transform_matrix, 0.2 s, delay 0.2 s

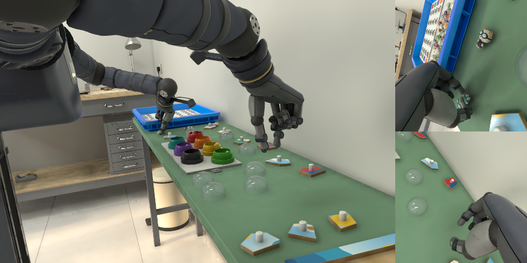R 471 -310 138, 0 0 -100, 91 42 0, 12, tips 15 28 124, 15 66 125, 7 44 74, -10 41 66, -21 39 60. L 411 472 17, -36 19 -91, -45 -89 0, 12, tips 15 -27 124, 15 -66 125, 6 -43 75, -10 -40 66, -21 -39 59. Base. Camera 179 -829 301, 27 94 -22, 95 -30 -8
right matrix: -0.424 0.906 -0.002 0.471 0.906 0.424 -0.004 -0.310 -0.003 -0.003 -1.000 0.138; gripper: 0.012; thumb: 0.015 0.028 0.124; index: 0.015 0.066 0.125; middle: 0.007 0.044 0.074; ring: -0.010 0.041 0.066; little: -0.021 0.039 0.060
left matrix: 0.817 -0.450 -0.361 0.411 -0.410 -0.893 0.185 0.472 -0.405 -0.003 -0.914 0.017; gripper: 0.012; thumb: 0.015 -0.027 0.124; index: 0.015 -0.066 0.125; middle: 0.006 -0.043 0.075; ring: -0.010 -0.040 0.066; little: -0.021 -0.039 0.059
base: 0.000 0.000 0.000

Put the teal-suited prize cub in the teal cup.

right gripper: 0.013; thumb: 0.015 0.028 0.125; ring: -0.010 0.041 0.067
left matrix: 0.817 -0.450 -0.359 0.411 -0.410 -0.893 0.185 0.472 -0.404 -0.004 -0.915 0.015; gripper: 0.011; thumb: 0.015 -0.030 0.124; index: 0.015 -0.064 0.125
